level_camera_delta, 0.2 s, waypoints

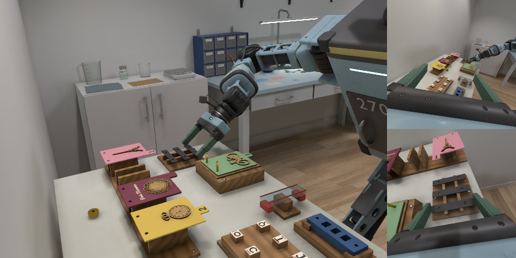R -25 414 950, -71 62 -34, -43 0 90, 99. L 323 166 394, -79 13 59, 61 17 77, 110. Base. Camera 451, -2 35 94, 100 6 0

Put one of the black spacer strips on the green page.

R500500500500500500490 L500500500 B500500500
